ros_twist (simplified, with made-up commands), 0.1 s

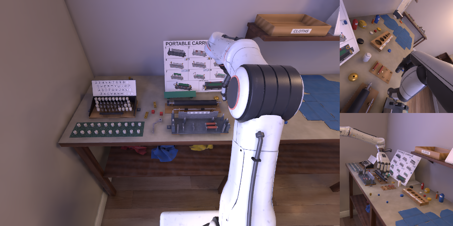R 645 -181 108, -12 0 -99, -1 -100 0, 42, tips 21 23 176, 21 110 178, 9 62 105, -14 57 93, -30 56 84. Base. Camera 23 154 628, 71 -2 -71, -2 -100 0

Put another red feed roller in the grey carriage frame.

twist: {linear: {x: 0.121, y: -0.131, z: -0.065}, angular: {x: 0.02, y: -0.25, z: 0.00}}
gripper: {position: 0.042}
thumb: {thumb_x: 0.000, thumb_y: 0.000, thumb_z: 0.000}
index: {index_x: 0.000, index_y: 0.000, index_z: 0.000}
middle: {middle_x: 0.000, middle_y: 0.000, middle_z: 0.000}
ring: {ring_x: 0.000, ring_y: 0.000, ring_z: 0.000}
little: {little_x: 0.000, little_y: 0.000, little_z: 0.000}
cmd_vel: {linear: {x: 0.000, y: 0.000}, angular: {z: 0.00}}
